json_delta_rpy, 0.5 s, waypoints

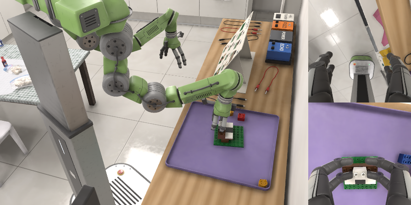R 369 -430 66, -10 14 -99, 81 59 0, 24, tips 18 -20 129, 18 19 129, -18 22 129, -18 -22 130. L 580 51 107, 0 0 -100, 0 -100 0, 126, tips 18 74 147, 18 -74 147, -18 -74 147, -18 74 147. Base. Camera -465 -1054 1068, 48 60 -64, 73 -67 -9

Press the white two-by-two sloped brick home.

{"right": {"position": {"x": -1.2, "y": 1.7, "z": 18.6}, "rotation": {"roll": -4.7, "pitch": -3.6, "yaw": -0.1}, "grip": 0.29, "thumb": {"thumb_x": 0.0, "thumb_y": -3.3, "thumb_z": 1.7}, "index": {"index_x": 0.0, "index_y": 6.0, "index_z": 1.7}, "middle": {"middle_x": 0.0, "middle_y": 3.5, "middle_z": 0.9}, "ring": {"ring_x": 0.0, "ring_y": -3.6, "ring_z": 0.9}}, "left": {"position": {"x": 0.1, "y": -0.4, "z": 0.1}}}
